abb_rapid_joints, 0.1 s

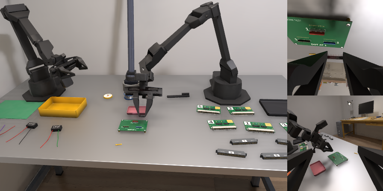R joints 59 -23 160 -1 -43 -174, 233 -173 193, 50 86 -7, 86 -50 -10, 66. L joints 70 20 108 123 -50 -72, 337 96 56, 69 -1 -73, -1 100 -2, 22. Camera 1103 215 526, -88 -13 -45, -12 99 -5
T_ROB_R: MoveAbsJ [59.4,-23.3,160.4,-0.9,-43.0,-173.7], vmax, fine, tool0;
T_ROB_R: g_MoveTo 66.0;
T_ROB_L: MoveAbsJ [69.8,20.2,107.9,123.1,-49.9,-71.8], vmax, fine, tool0;
T_ROB_L: g_MoveTo 22.3;

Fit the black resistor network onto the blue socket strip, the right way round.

T_ROB_L: MoveAbsJ [69.3,21.4,107.2,122.9,-49.4,-71.8], vmax, fine, tool0;
T_ROB_L: g_MoveTo 19.8;
